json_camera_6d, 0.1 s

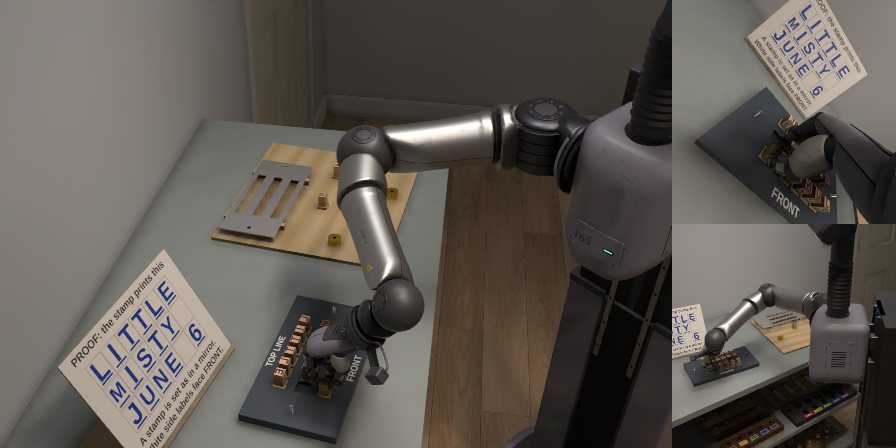R -16 235 1166, -2 79 61, -95 -21 24, 4, tips 13 28 104, 14 50 105, 6 38 52, -8 36 47. Base. Camera 935, 0 -80 -61
{"arm": {"position": [-0.016, 0.235, 1.166], "rotation": [-0.318, 0.576, -0.753, -0.948, -0.210, 0.240], "gripper": 0.004, "thumb": [0.013, 0.028, 0.104], "index": [0.014, 0.050, 0.105], "middle": [0.006, 0.038, 0.052], "ring": [-0.008, 0.036, 0.047]}, "base": [0.000, 0.000, 0.000]}

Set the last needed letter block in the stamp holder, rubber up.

{"arm": {"position": [-0.017, 0.238, 1.168], "rotation": [-0.318, 0.576, -0.753, -0.948, -0.209, 0.240], "gripper": 0.000, "thumb": [0.014, 0.041, 0.099], "index": [0.015, 0.038, 0.100], "middle": [0.006, 0.038, 0.052], "ring": [-0.008, 0.035, 0.048]}, "base": [0.000, 0.000, 0.000]}
